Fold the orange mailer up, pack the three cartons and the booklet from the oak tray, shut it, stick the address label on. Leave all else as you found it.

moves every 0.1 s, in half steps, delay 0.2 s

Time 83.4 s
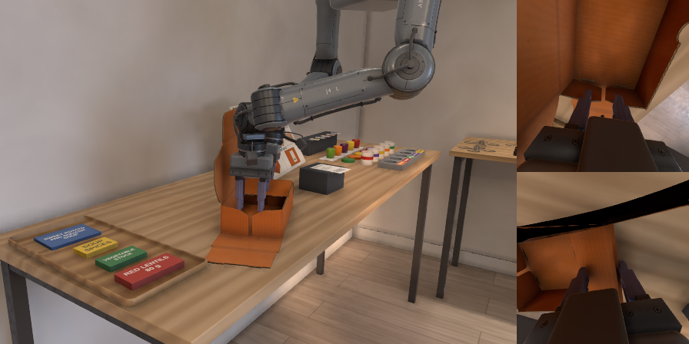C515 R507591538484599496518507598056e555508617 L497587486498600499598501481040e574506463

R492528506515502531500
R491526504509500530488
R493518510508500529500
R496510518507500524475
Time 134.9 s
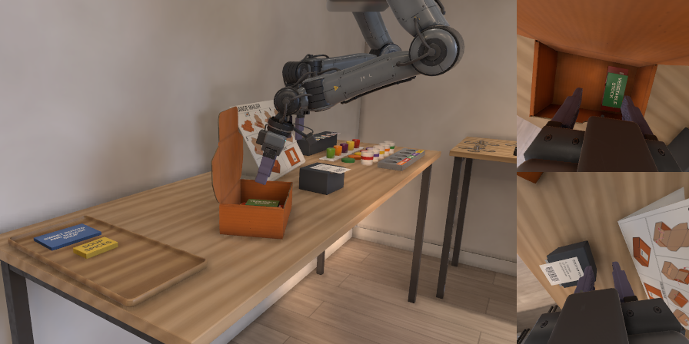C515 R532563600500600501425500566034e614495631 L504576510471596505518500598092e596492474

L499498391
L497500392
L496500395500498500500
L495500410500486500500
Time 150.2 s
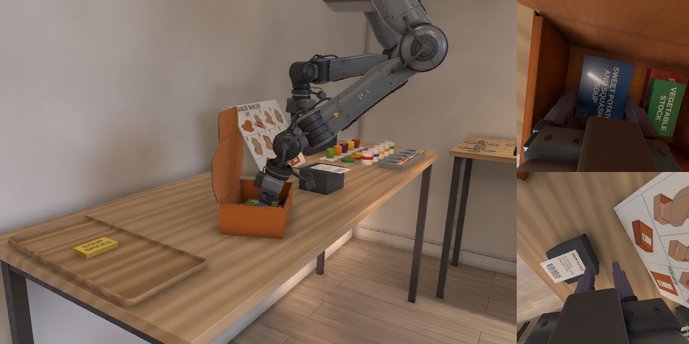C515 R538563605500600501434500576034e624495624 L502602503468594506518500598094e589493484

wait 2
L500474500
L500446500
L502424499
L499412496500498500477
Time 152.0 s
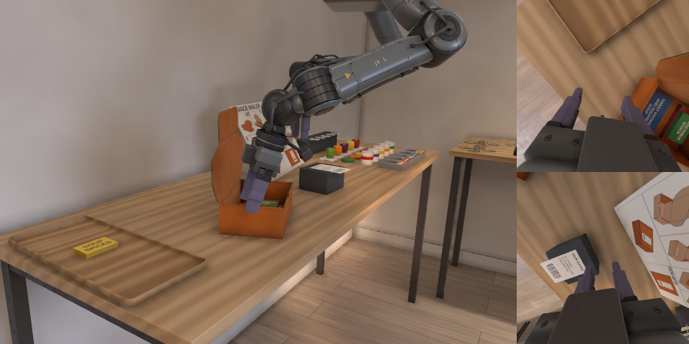C515 R538563605500600501434500576034e624495624 L494577453470595495481499598071e589490472

L437500446500470500500
L414500485500470497500
L405502521500474497500
L406500540499476498500
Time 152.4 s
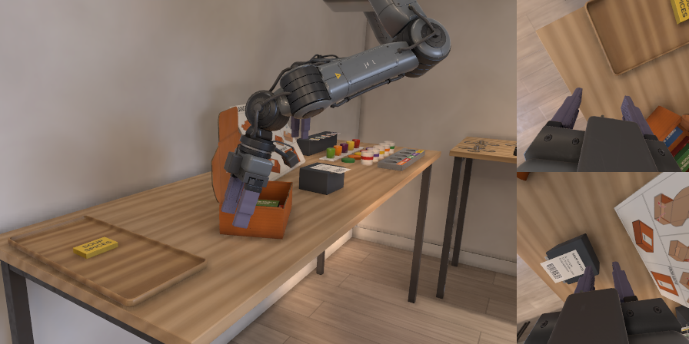C515 R539563605500600501434500576034e624495624 L484577440471595490462499593071e575497470

L409500548499478498500
L407502549500478500500
L406502547500478500500
L409500548499478498500
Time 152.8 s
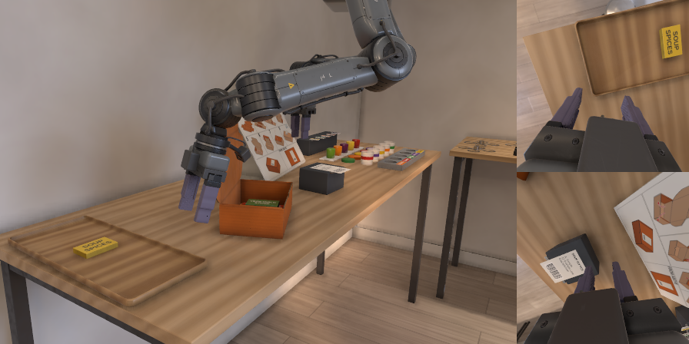C515 R538563605500600501434499576034e624495624 L463577448475596485446499584071e559503473

L409500548500478500500
L410500546500478500500
L415500546502480499500
L418500541502482499500
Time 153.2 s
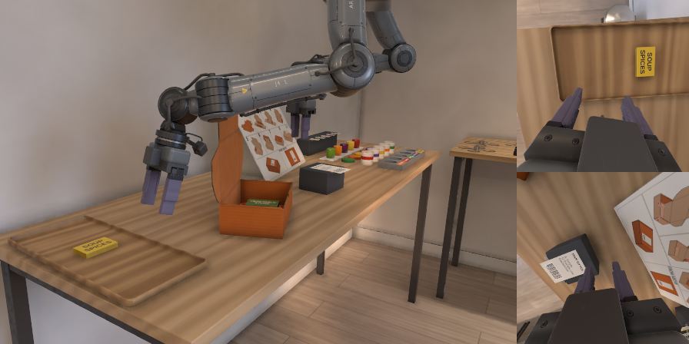C515 R538563605500600501434499576034e624495624 L443577459479596481432499574071e540506474

L429500535500482500500
L439500531500484500500
L451500527500488500500
L462500522500492500500
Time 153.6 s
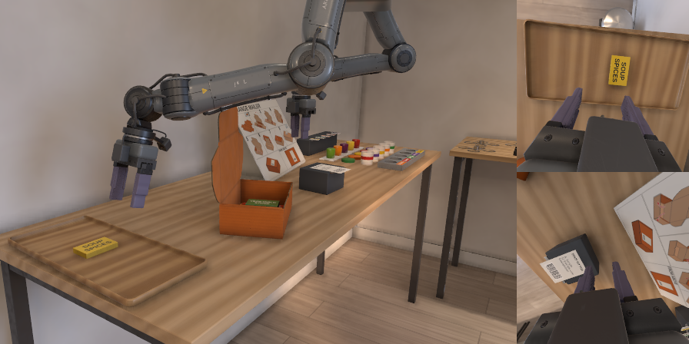C515 R538563605500600501434499576034e624495624 L426577467482596479422500563071e522504477

L481500511500496500500
L494500502
hold
hold
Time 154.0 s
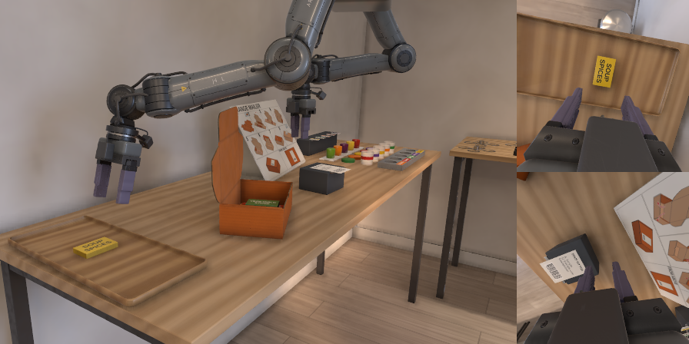C515 R538563605500600501434499576034e624495624 L419577471484596478419500559071e516503479

L498520497
L494544492
L489558488
L487560485
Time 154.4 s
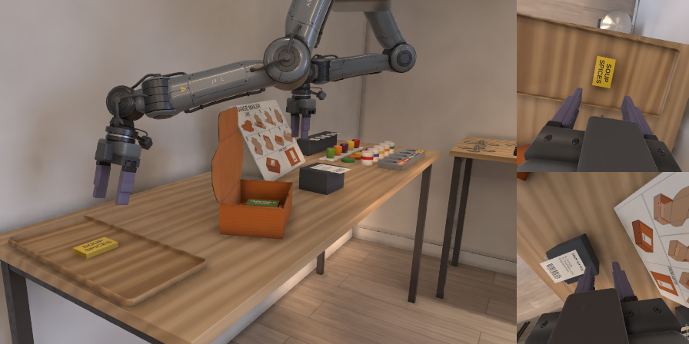C515 R538563605500600501434500576034e624495624 L419581470484596478419500559071e514502479

L490556485
L492550489500502500500
L494542492
L494532492
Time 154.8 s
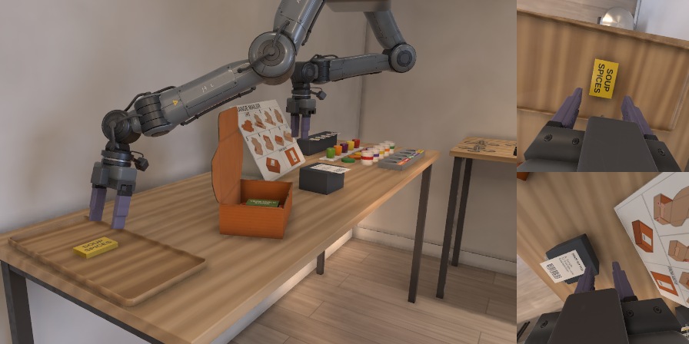C515 R538563605500600501434499576034e624495624 L416593467484596478419500559071e504499482

L495528493
L497524495
L496512498
hold
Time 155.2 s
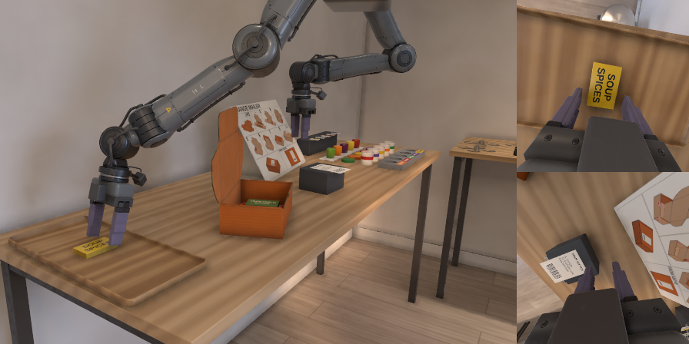C515 R538563605500600501434499576034e624495624 L415601465484596478420500560071e496494484

hold
L501500502500500500474
hold
hold
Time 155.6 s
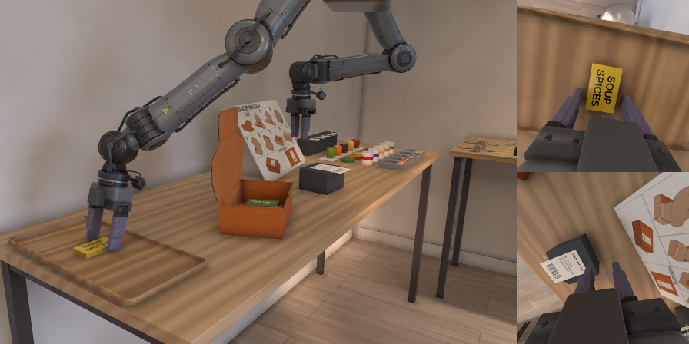C515 R538563605500600501434500576034e624495624 L415602465484596478420500560071e496494484

hold
hold
hold
hold
